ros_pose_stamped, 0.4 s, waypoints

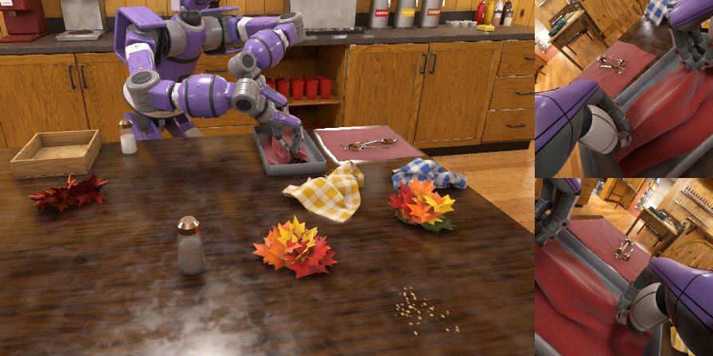R 651 -101 800, 8 15 -98, 47 87 17, 0, tips 16 45 122, 20 57 126, 4 53 124, -12 50 122. L 518 -12 813, 0 0 -100, -77 -63 0, 0, tips 15 -45 122, 21 -57 125, 5 -55 124, -13 -54 122. Base. Camera 1350 -999 1258, -59 68 -44, 75 66 0
right_pose: {position: {x: 0.6510, y: -0.1008, z: 0.7997}, orientation: {x: 0.245, y: 0.966, z: 0.085, w: 0.019}}
right_gripper: {position: 0.0000}
right_thumb: {thumb_x: 0.0159, thumb_y: 0.0448, thumb_z: 0.1222}
right_index: {index_x: 0.0197, index_y: 0.0567, index_z: 0.1256}
right_middle: {middle_x: 0.0037, middle_y: 0.0531, middle_z: 0.1244}
right_ring: {ring_x: -0.0124, ring_y: 0.0502, ring_z: 0.1218}
left_pose: {position: {x: 0.5185, y: -0.0116, z: 0.8134}, orientation: {x: 0.904, y: -0.428, z: -0.001, w: 0.001}}
left_gripper: {position: 0.0000}
left_thumb: {thumb_x: 0.0149, thumb_y: -0.0450, thumb_z: 0.1215}
left_index: {index_x: 0.0209, index_y: -0.0571, index_z: 0.1245}
left_middle: {middle_x: 0.0046, middle_y: -0.0553, middle_z: 0.1237}
left_ring: {ring_x: -0.0128, ring_y: -0.0540, ring_z: 0.1221}
base: {forward: 0.0000, left: 0.0000, turn_left: 0.000}

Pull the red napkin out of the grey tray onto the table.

right_pose: {position: {x: 0.6507, y: -0.1025, z: 0.8011}, orientation: {x: 0.245, y: 0.966, z: 0.082, w: 0.022}}
right_gripper: {position: 0.0003}
right_thumb: {thumb_x: 0.0178, thumb_y: 0.0631, thumb_z: 0.1137}
right_index: {index_x: 0.0200, index_y: 0.0422, index_z: 0.1198}
right_middle: {middle_x: 0.0044, middle_y: 0.0473, middle_z: 0.1215}
right_ring: {ring_x: -0.0124, ring_y: 0.0507, ring_z: 0.1218}
left_pose: {position: {x: 0.5133, y: -0.0200, z: 0.8188}, orientation: {x: 0.904, y: -0.427, z: -0.001, w: 0.001}}
left_thumb: {thumb_x: 0.0178, thumb_y: -0.0610, thumb_z: 0.1138}
left_index: {index_x: 0.0206, index_y: -0.0454, index_z: 0.1201}
left_middle: {middle_x: 0.0040, middle_y: -0.0518, middle_z: 0.1223}
base: {forward: 0.0002, left: 0.0000, turn_left: 0.000}
